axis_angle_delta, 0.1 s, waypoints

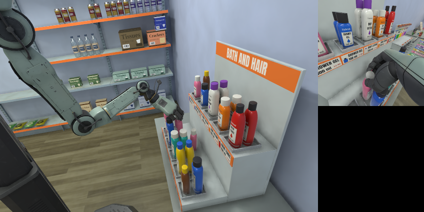R 602 -215 202, 50 -9 -86, -18 -98 0, 22, tips 20 35 148, 31 75 150, 8 77 149, -13 48 73. Base. Camera -33 -722 748, 60 62 -50, 66 -74 -12

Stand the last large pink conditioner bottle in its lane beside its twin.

position: 0.0 0.0 0.4; rotation: 0.34 0.43 -0.83 0.4; gripper: 0.8; thumb: 0.3 3.5 -1.4; index: -0.3 -1.8 -0.7; middle: -0.1 -1.8 -0.7; ring: 0.0 0.1 -0.3
base: 0.0 0.0 0.0
